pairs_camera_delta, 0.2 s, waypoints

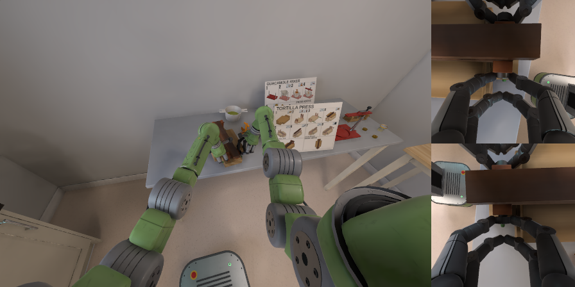R 161 46 850, -29 71 64, -33 -70 63, 21, tips 18 -19 147, 18 18 146, -18 7 143, -18 -5 142. L 38 80 823, 27 52 81, 34 74 -59, 18, tips 18 16 146, 18 -18 146, -18 -6 143, -18 6 143. Base. Camera 730, 0 -67 -74

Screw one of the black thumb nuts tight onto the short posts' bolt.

R: position x=+1 y=+1 z=+1 rotation rx=+1.4 ry=-0.4 rz=+0.4 grip=-2 thumb thumb_x=-1 thumb_y=-1 thumb_z=+0 index index_x=+0 index_y=-1 index_z=-1 middle middle_x=+0 middle_y=-1 middle_z=+0 ring ring_x=+0 ring_y=-1 ring_z=-1 | L: position x=+0 y=+0 z=+0 rotation rx=+0.1 ry=+0.0 rz=+0.0 grip=-15 thumb thumb_x=+0 thumb_y=-12 thumb_z=-5 index index_x=+3 index_y=+18 index_z=-7 middle middle_x=+0 middle_y=+6 middle_z=-3 ring ring_x=+0 ring_y=-6 ring_z=-3 | base forward=+0 left=+0 turn_left=+0.0
